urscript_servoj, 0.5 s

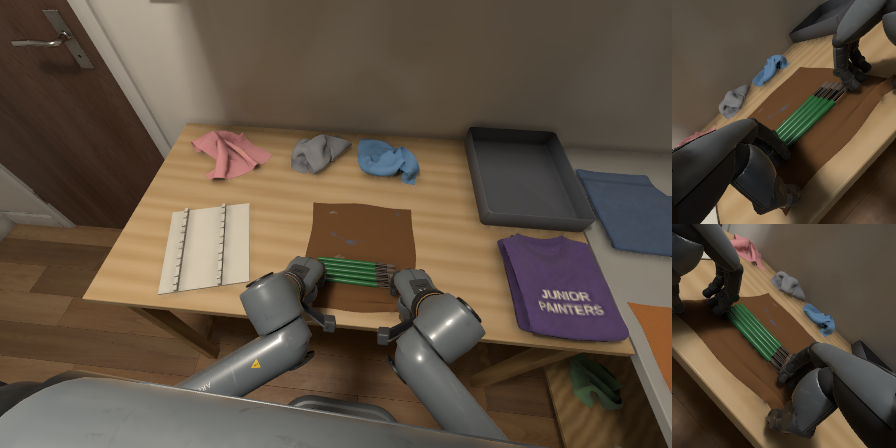R joints -19 26 -45 128 -17 -65 36, 371 -92 26, 1 -1 -100, 98 22 1, 36, tips 17 20 123, 26 73 124, 6 73 124, -15 73 121. L joints -14 32 -48 128 -16 -69 48, 369 96 24, -2 0 -100, -99 14 2, 36, tips 17 -21 124, 26 -73 125, 6 -73 125, -15 -73 121. Torso joints 666. Base. Head 8 55. Camera 121 10 650, 57 8 -82, 14 -99 0
servoj([-0.3333, 0.4515, -0.7796, 2.2338, -0.2943, -1.1383, 0.6247]) # right
rq_move(159) # right
set_thumb([0.017, 0.020, 0.123]) # right
set_index([0.026, 0.073, 0.124]) # right
set_middle([0.006, 0.073, 0.124]) # right
set_ring([-0.015, 0.073, 0.121]) # right
servoj([-0.2475, 0.5661, -0.8463, 2.2407, -0.2763, -1.2032, 0.8429]) # left
rq_move(159) # left
set_thumb([0.017, -0.021, 0.124]) # left
set_index([0.026, -0.073, 0.125]) # left
set_middle([0.006, -0.073, 0.125]) # left
set_ring([-0.015, -0.073, 0.121]) # left
set_torso([0.666])
set_base([0.000, 0.000, 0.0000])
set_head([0.1387, 0.9609])

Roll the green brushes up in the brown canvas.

servoj([-0.3362, 0.4490, -0.7790, 2.1997, -0.3009, -1.1037, 0.6335]) # right
set_index([0.026, 0.073, 0.125]) # right
set_ring([-0.015, 0.073, 0.120]) # right
servoj([-0.2515, 0.5634, -0.8484, 2.2131, -0.2843, -1.1754, 0.8511]) # left
set_thumb([0.017, -0.020, 0.124]) # left
set_base([0.000, 0.000, -0.0001])
